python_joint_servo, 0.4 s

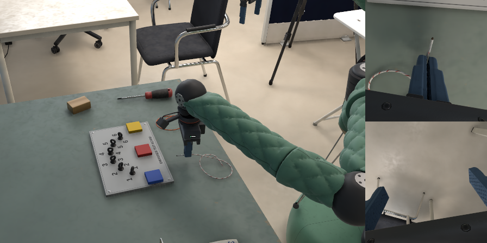R joints 105 30 -84 111 107 -97 83, 641 12 991, 0 0 -100, 0 100 0, 110. L joints 83 109 -79 120 -86 93 58, 434 708 842, 0 0 -100, 72 -69 0, 2. Torso joints 451. Camera -138 1547 1724, 46 -65 -60, -80 -60 4
right.servo_j([1.834, 0.519, -1.474, 1.941, 1.864, -1.694, 1.452])
right.gripper.move(0.110)
left.servo_j([1.451, 1.900, -1.370, 2.091, -1.498, 1.621, 1.004])
left.gripper.move(0.002)
torso.move(0.451)

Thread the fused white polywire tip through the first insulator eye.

right.servo_j([1.832, 0.519, -1.476, 1.942, 1.861, -1.692, 1.452])
left.servo_j([1.484, 1.904, -1.376, 1.978, -1.503, 1.662, 0.722])
left.gripper.move(0.000)
torso.move(0.452)
